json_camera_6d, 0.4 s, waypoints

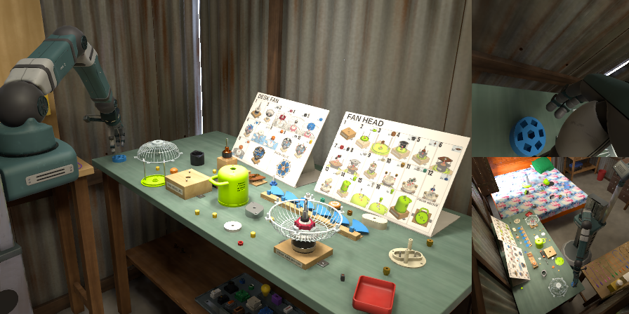R -496 -43 1764, 0 94 33, 4 -33 94, 70, tips 15 4 124, 22 89 125, 4 89 125. Base. Camera 615, 0 -94 -33
{"arm": {"position": [-0.496, -0.043, 1.764], "rotation": [-0.999, -0.010, 0.034, 0.035, -0.333, 0.942], "gripper": 0.070, "thumb": [0.015, 0.004, 0.124], "index": [0.022, 0.089, 0.125], "middle": [0.004, 0.089, 0.125]}, "base": [0.000, 0.000, 0.000]}

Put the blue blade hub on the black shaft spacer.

{"arm": {"position": [-0.496, -0.001, 1.792], "rotation": [-0.999, -0.009, 0.035, 0.036, -0.335, 0.942], "gripper": 0.070, "thumb": [0.015, 0.004, 0.124], "index": [0.021, 0.089, 0.125], "middle": [0.004, 0.089, 0.125]}, "base": [0.000, 0.000, 0.000]}
